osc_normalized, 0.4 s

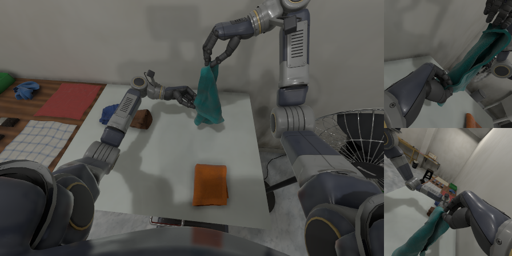R 524 -19 1167, -15 40 -91, -3 91 40, 0, tips 20 44 122, 20 61 126, 4 53 124, -13 52 121, -28 53 110. L 508 31 980, -58 -75 -31, -79 62 0, 4, tips 16 -40 122, 21 -56 124, 4 -61 124, -13 -58 122, -27 -60 109. Base. Head 5 57. Camera 105 6 1432, 54 5 -84, 9 -100 0

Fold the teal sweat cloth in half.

[0.000, 0.000, 0.000, 0.000, 0.000, 0.000, 1.00, 0.000, 0.000, 0.000, 0.000, 0.000, 0.000, 0.000, 0.000, 0.000, 0.000, 0.000, 0.000, 0.000, 0.000, 0.000, -0.004, -0.004, -0.004, 0.000, 0.000, 0.000, 1.00, 0.000, 0.011, 0.010, -0.004, 0.001, 0.005, 0.000, 0.000, 0.000, 0.000, 0.012, 0.000, 0.000, 0.012, 0.000, 0.000, 0.000, 0.000, 0.000, 0.000]
